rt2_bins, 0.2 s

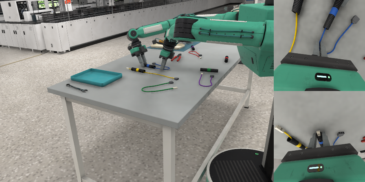R 661 -361 15, -33 28 -90, -64 -76 0, 20. L 543 -268 18, 27 -13 -95, -41 -91 1, 4. Base. Camera 593 1149 466, 8 -92 -39, -100 -6 -6

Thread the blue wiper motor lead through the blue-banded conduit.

0 128 128 128 128 128 128 254 132 124 129 128 128 128 254 128 128 128
